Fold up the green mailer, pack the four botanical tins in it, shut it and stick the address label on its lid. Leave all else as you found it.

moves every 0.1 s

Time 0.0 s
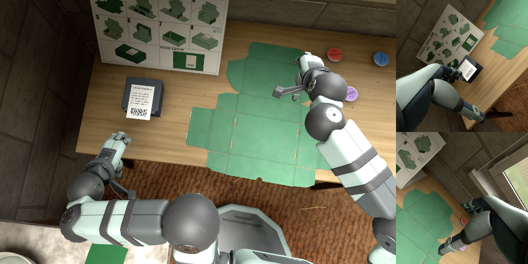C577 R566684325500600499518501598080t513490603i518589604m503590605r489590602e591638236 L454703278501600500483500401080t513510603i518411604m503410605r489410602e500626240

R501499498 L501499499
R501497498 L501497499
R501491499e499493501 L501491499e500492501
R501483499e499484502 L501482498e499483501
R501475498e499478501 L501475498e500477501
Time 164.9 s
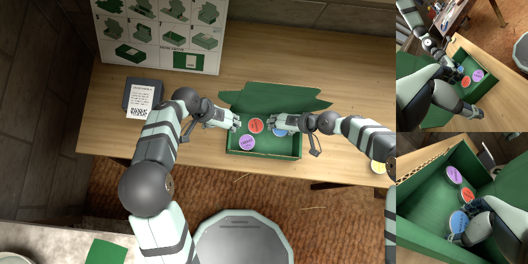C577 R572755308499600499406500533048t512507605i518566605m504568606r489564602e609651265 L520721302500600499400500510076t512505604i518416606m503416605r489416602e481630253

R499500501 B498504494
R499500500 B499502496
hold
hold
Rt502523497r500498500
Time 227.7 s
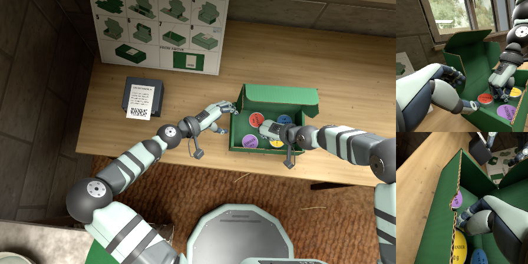C577 R560756303503600499416503554000t509538603i515537603m503541604r489542602e597645268 L526727309573568497458541419050t513492605i518430605m503429606r489428602e447665250

L487498504493493503500
Lr500501500
hold
hold
hold
L500502503
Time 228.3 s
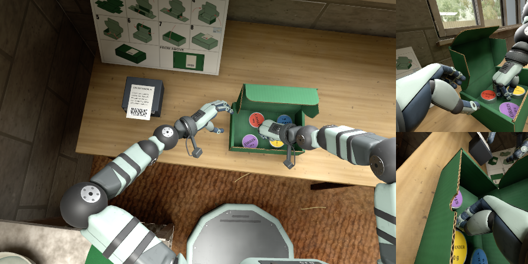C577 R560756303503600499416503554000t509538603i515537603m503541604r489542602e597645268 L524727309572569497461537416050t513492605i518430605m503429606r490429602e445662248

L500503504
L500503505
hold
hold
hold
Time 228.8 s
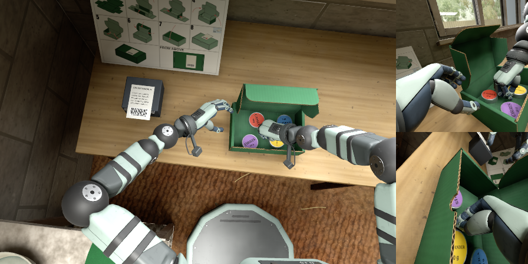C577 R560756303503600499416503554000t509538603i515537603m503541604r489542602e597645268 L524727310572569497461537416050t513492605i518430605m503429606r490429602e446663249

R501493498 L500500499501504507500t500498500i500502500m500502500r500502500
R501471496 L500498496503508513500t500495500i500503500r500504500
R502456492t505511495i501495498m501496498r500501500 L501496493505510516500t501481498i499511499m500506499r500503500
R506454484t505502499i502501500m500498498r500502500 L502495488505510516500t500499500i500502500m500503500
R509460482t504492501i501508501m500504499r500506500 L502494488505510516500t499500500i500501500m500501500r500502500
